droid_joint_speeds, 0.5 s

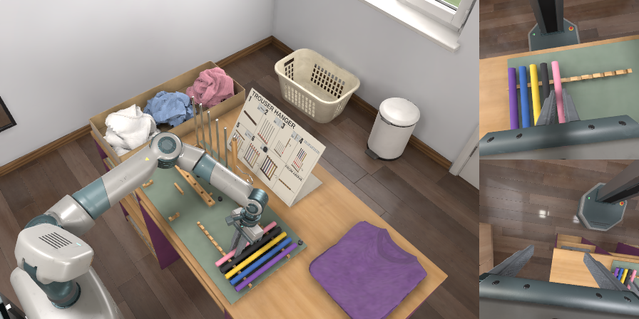R joints 31 109 -8 125 -63 99 -149, 332 -506 312, 0 0 -100, 0 100 0, 128. L joints 95 11 -114 80 118 -77 61, 567 12 35, -34 0 -94, 0 100 0, 17. Torso joints 657. Base. Camera 143 -552 1442, 39 49 -78, 79 -62 0

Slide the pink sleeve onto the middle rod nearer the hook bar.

[0.00, 0.00, 0.00, 0.00, 0.00, 0.00, 0.00, 0.00, 0.30, 0.19, 0.00, 0.31, -0.09, 0.08, 0.12, 0.90, -0.001, 0.000, 0.000, 0.000]
